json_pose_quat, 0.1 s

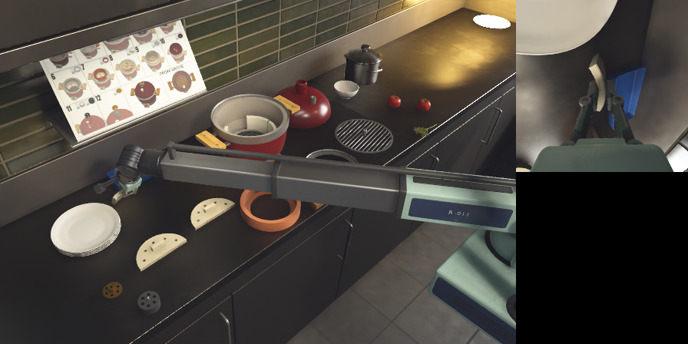R 1018 585 56, 52 0 -85, 85 0 52, 13. Base. Camera -45 955 1028, 56 -50 -65, -67 -75 0
{"arm": {"position": [1.018, 0.585, 0.056], "rotation": [0.193, 0.682, 0.679, 0.192], "gripper": 0.013}, "base": [0.000, 0.000, 0.000]}

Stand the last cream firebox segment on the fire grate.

{"arm": {"position": [1.013, 0.585, 0.063], "rotation": [0.192, 0.682, 0.679, 0.191], "gripper": 0.000}}
